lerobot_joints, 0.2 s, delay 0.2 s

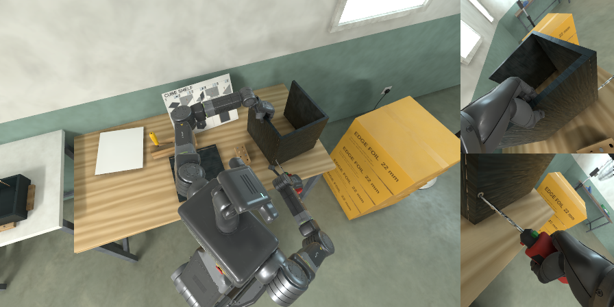R joints 44 8 -76 85 7 -87 82, 462 22 800, -1 -3 -100, 98 -18 0, 0, tips 18 38 120, 20 49 120, 5 43 119, -12 46 119, -28 61 109. L joints 71 60 -67 90 79 -59 3, 551 319 1025, 0 -1 -100, -91 42 0, 8, tips 13 -31 124, 20 -56 126, 2 -53 124, -12 -51 121, -27 -51 108. Torso joints 359. Base. Camera -120 -148 2033, 34 38 -86, 73 -68 -2
{"right_j1.pos": 44.3, "right_j2.pos": 8.2, "right_j3.pos": -75.8, "right_j4.pos": 85.1, "right_j5.pos": 7.3, "right_j6.pos": -86.5, "right_j7.pos": 81.7, "right_grip.pos": 0, "right_thumb_x.pos": 17.7, "right_thumb_y.pos": 37.9, "right_thumb_z.pos": 119.5, "right_index_x.pos": 20.2, "right_index_y.pos": 49.4, "right_index_z.pos": 120.4, "right_middle_x.pos": 5.0, "right_middle_y.pos": 43.1, "right_middle_z.pos": 119.2, "right_ring_x.pos": -11.8, "right_ring_y.pos": 46.4, "right_ring_z.pos": 119.0, "right_little_x.pos": -27.8, "right_little_y.pos": 60.7, "right_little_z.pos": 109.4, "left_j1.pos": 71.4, "left_j2.pos": 60.1, "left_j3.pos": -66.7, "left_j4.pos": 90.2, "left_j5.pos": 78.7, "left_j6.pos": -59.5, "left_j7.pos": 3.3, "left_grip.pos": 9, "left_thumb_x.pos": 13.2, "left_thumb_y.pos": -31.1, "left_thumb_z.pos": 123.9, "left_index_x.pos": 20.4, "left_index_y.pos": -55.5, "left_index_z.pos": 125.5, "left_middle_x.pos": 2.2, "left_middle_y.pos": -53.4, "left_middle_z.pos": 124.5, "left_ring_x.pos": -12.1, "left_ring_y.pos": -51.2, "left_ring_z.pos": 121.2, "left_little_x.pos": -26.6, "left_little_y.pos": -50.6, "left_little_z.pos": 108.3, "t1.pos": 358.8, "forward.pos": 0.0, "left.pos": 0.0, "turn_left.pos": 0.0}

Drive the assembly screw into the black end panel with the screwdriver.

{"right_j1.pos": 44.5, "right_j2.pos": 7.3, "right_j3.pos": -75.7, "right_j4.pos": 84.2, "right_j5.pos": 7.2, "right_j6.pos": -86.5, "right_j7.pos": 81.6, "right_grip.pos": 0, "right_thumb_x.pos": 18.8, "right_thumb_y.pos": 63.0, "right_thumb_z.pos": 109.3, "right_index_x.pos": 19.2, "right_index_y.pos": 25.6, "right_index_z.pos": 106.6, "right_middle_x.pos": 5.0, "right_middle_y.pos": 43.1, "right_middle_z.pos": 118.6, "right_ring_x.pos": -11.8, "right_ring_y.pos": 44.4, "right_ring_z.pos": 118.1, "right_little_x.pos": -27.5, "right_little_y.pos": 58.7, "right_little_z.pos": 109.1, "left_j1.pos": 71.3, "left_j2.pos": 60.0, "left_j3.pos": -66.8, "left_j4.pos": 90.3, "left_j5.pos": 78.6, "left_j6.pos": -59.7, "left_j7.pos": 3.7, "left_grip.pos": 0, "left_thumb_x.pos": 17.6, "left_thumb_y.pos": -77.0, "left_thumb_z.pos": 98.0, "left_index_x.pos": 18.7, "left_index_y.pos": -28.5, "left_index_z.pos": 110.8, "left_middle_x.pos": 4.9, "left_middle_y.pos": -42.1, "left_middle_z.pos": 118.6, "left_ring_x.pos": -10.9, "left_ring_y.pos": -43.3, "left_ring_z.pos": 117.4, "left_little_x.pos": -26.5, "left_little_y.pos": -50.5, "left_little_z.pos": 108.2, "t1.pos": 358.8, "forward.pos": -0.1, "left.pos": 0.0, "turn_left.pos": 0.0}
